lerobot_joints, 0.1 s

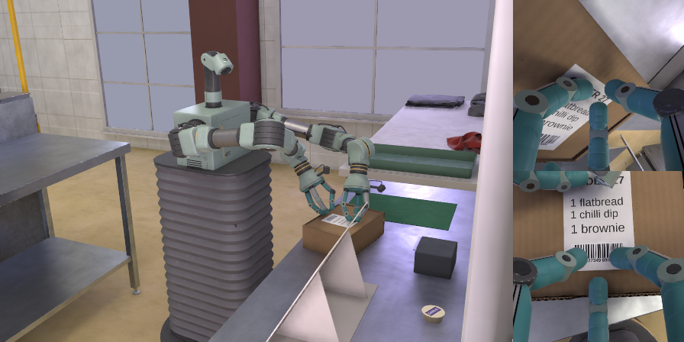R joints 103 9 -116 119 -155 102 36, 502 -28 113, 61 -12 -79, -55 -77 -31, 24, tips 0 -20 146, 18 10 146, -18 10 147. L joints 76 14 -73 71 -120 86 8, 608 -39 105, 10 -47 -88, 93 -27 25, 13, tips 0 15 146, 13 -7 147, -13 -7 147. Torso joints 333. Base. Camera 1199 -1646 846, -49 81 -32, 86 51 -3
{"right_j1.pos": 102.8, "right_j2.pos": 8.9, "right_j3.pos": -115.7, "right_j4.pos": 118.9, "right_j5.pos": -154.9, "right_j6.pos": 102.0, "right_j7.pos": 36.4, "right_grip.pos": 17, "right_thumb_x.pos": 0.0, "right_thumb_y.pos": -19.7, "right_thumb_z.pos": 146.4, "right_index_x.pos": 17.5, "right_index_y.pos": 10.0, "right_index_z.pos": 146.4, "right_middle_x.pos": -17.5, "right_middle_y.pos": 9.9, "right_middle_z.pos": 146.8, "left_j1.pos": 76.5, "left_j2.pos": 14.1, "left_j3.pos": -72.6, "left_j4.pos": 70.8, "left_j5.pos": -119.8, "left_j6.pos": 85.9, "left_j7.pos": 7.8, "left_grip.pos": 9, "left_thumb_x.pos": 0.0, "left_thumb_y.pos": 15.0, "left_thumb_z.pos": 146.2, "left_index_x.pos": 12.5, "left_index_y.pos": -6.9, "left_index_z.pos": 146.7, "left_middle_x.pos": -12.9, "left_middle_y.pos": -7.3, "left_middle_z.pos": 146.7, "t1.pos": 332.7, "forward.pos": 0.0, "left.pos": 0.0, "turn_left.pos": 0.0}

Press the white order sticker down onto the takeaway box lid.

{"right_j1.pos": 105.8, "right_j2.pos": 8.0, "right_j3.pos": -115.9, "right_j4.pos": 125.7, "right_j5.pos": -153.8, "right_j6.pos": 105.0, "right_j7.pos": 41.1, "right_grip.pos": 17, "right_thumb_x.pos": 0.0, "right_thumb_y.pos": -19.8, "right_thumb_z.pos": 146.4, "right_index_x.pos": 16.8, "right_index_y.pos": 9.5, "right_index_z.pos": 146.0, "right_middle_x.pos": -17.9, "right_middle_y.pos": 10.2, "right_middle_z.pos": 146.9, "left_j1.pos": 77.1, "left_j2.pos": 14.5, "left_j3.pos": -72.7, "left_j4.pos": 72.1, "left_j5.pos": -119.9, "left_j6.pos": 86.8, "left_j7.pos": 8.7, "left_grip.pos": 23, "left_thumb_x.pos": 0.0, "left_thumb_y.pos": 15.1, "left_thumb_z.pos": 146.2, "left_index_x.pos": 36.9, "left_index_y.pos": -20.6, "left_index_z.pos": 153.8, "left_middle_x.pos": -13.4, "left_middle_y.pos": -7.1, "left_middle_z.pos": 146.4, "t1.pos": 333.4, "forward.pos": 0.0, "left.pos": 0.0, "turn_left.pos": 0.0}
